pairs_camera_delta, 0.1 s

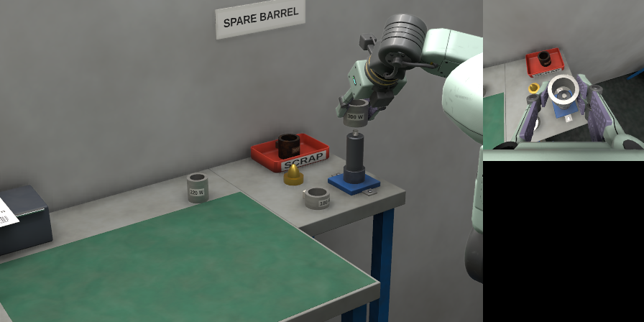R 218 -101 1488, -17 37 91, 97 -12 23, 45. Base. Camera 668, -3 -92 -40

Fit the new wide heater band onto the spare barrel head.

position x=+2 y=+8 z=+4 rotation rx=+0.0 ry=+0.2 rz=-0.1 grip=-9 | base forward=+0 left=+0 turn_left=+0.0
